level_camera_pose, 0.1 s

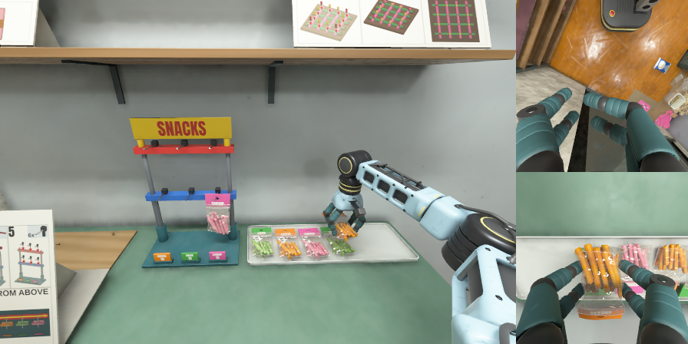R 269 437 545, 1 100 1, -100 1 -4, 44, tips 18 -30 132, 19 30 132, -19 30 131, -19 -31 131. L -571 341 -179, 6 100 -8, 55 -10 -83, 18, tips 19 -15 116, 19 -49 131, -19 -43 131, -19 -7 118. Base. Head -34 24. Camera 548, 0 41 91, 100 0 0
R567609386501600501400501496044t500500500i500500500m500500500r500500500 L357585205506600492555490417018t500500500i500500500m500500500r500500500 B500500500 E500500

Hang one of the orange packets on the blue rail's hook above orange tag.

R550607381499598522400500496041t500501500i500498500m500498500r500501500 L357585205506600493555490417018t500500501m500500501 E501500
